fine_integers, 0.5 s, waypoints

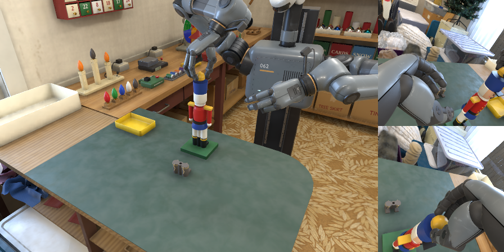R 483 -204 294, 0 2 -100, 68 -74 -2, 22, tips 16 28 123, 25 66 124, 6 67 124, -13 42 57. L 493 -21 245, -20 -82 -53, -97 24 -1, 36, tips 17 -20 123, 26 -73 125, 6 -73 124, -13 -41 66. Camera 1259 127 604, -77 -38 -51, -43 90 -1
48343,-20354,29411,-29078,-11330,-181,2217,1628,2817,12296,2530,6646,12420,560,6722,12448,-1348,4209,5681,49289,-2070,24512,13742,-17646,7673,3619,1663,-2047,12348,2591,-7311,12471,560,-7320,12447,-1313,-4051,6645

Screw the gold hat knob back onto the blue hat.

48373,-20525,29382,-31195,2921,-12,870,1578,2806,12302,2530,6547,12419,560,6697,12539,-1325,4131,5724,49264,-2074,24531,13741,-17647,7676,3602,1664,-1996,12354,2592,-7261,12468,560,-7275,12447,-1336,-4065,6592
